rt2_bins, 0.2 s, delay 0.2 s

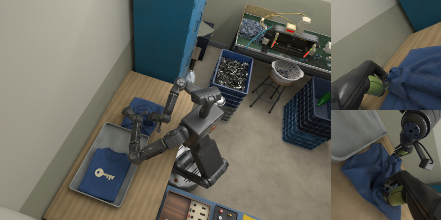R 342 149 860, 16 -31 -94, 89 46 0, 0, tips 17 45 122, 22 60 126, 4 58 125, -13 55 122, -28 56 109. L 538 263 863, 38 -4 -93, -92 11 -38, 0, tips 16 -44 122, 20 -60 126, 4 -58 126, -13 -54 121, -28 -55 109. Base. Camera -290 822 2490, 33 -42 -84, -69 -72 9

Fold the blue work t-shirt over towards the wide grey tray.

0 128 128 128 128 128 128 172 128 126 128 128 129 128 128 128 128 128 130 128 129 129 128 128 128 128 128 128 128 171 128 130 128 128 127 128 128 128 128 128 128 128 128 126 128 128 128 128
